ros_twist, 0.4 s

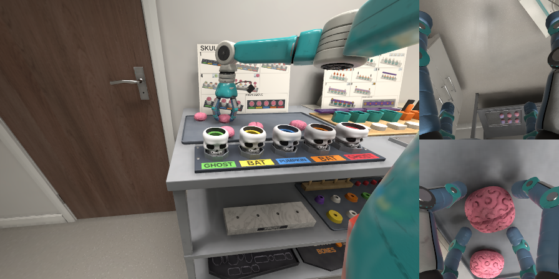R 510 -464 29, 0 0 -100, 12 99 0, 62, tips 0 -38 123, 38 0 123, 0 38 123, -38 0 123. L 396 370 265, 0 0 -100, 0 -100 0, 126, tips 0 73 123, 73 0 123, 0 -73 123, -73 0 123. Base. Head -41 29. Camera 145 -60 215, 66 -58 -48, -66 -75 0

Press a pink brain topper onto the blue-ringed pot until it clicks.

right_twist: {linear: {x: 0.000, y: 0.001, z: -0.011}, angular: {x: 0.00, y: 0.00, z: 0.00}}
right_gripper: {position: 0.033}
right_thumb: {thumb_x: 0.000, thumb_y: 0.039, thumb_z: 0.001}
right_index: {index_x: -0.040, index_y: 0.000, index_z: 0.001}
right_middle: {middle_x: 0.000, middle_y: -0.040, middle_z: 0.000}
right_ring: {ring_x: 0.039, ring_y: 0.000, ring_z: 0.000}
left_twist: {linear: {x: 0.000, y: 0.000, z: 0.000}, angular: {x: 0.00, y: 0.00, z: 0.00}}
left_gripper: {position: 0.126}
left_thumb: {thumb_x: 0.000, thumb_y: 0.000, thumb_z: 0.000}
left_index: {index_x: 0.000, index_y: 0.000, index_z: 0.000}
left_middle: {middle_x: 0.000, middle_y: 0.000, middle_z: 0.000}
left_ring: {ring_x: 0.000, ring_y: 0.000, ring_z: 0.000}
cmd_vel: {linear: {x: 0.000, y: 0.000}, angular: {z: 0.000}}
head: {pan: 0.00, tilt: 0.00}
